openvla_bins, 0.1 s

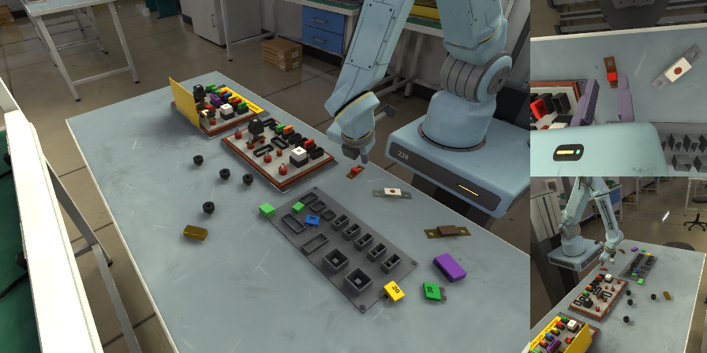R 235 -45 762, 36 48 80, 69 43 -58, 29. Base. Camera 533, -6 -76 -65

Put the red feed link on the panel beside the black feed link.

128 129 128 128 128 128 103 128 128 128
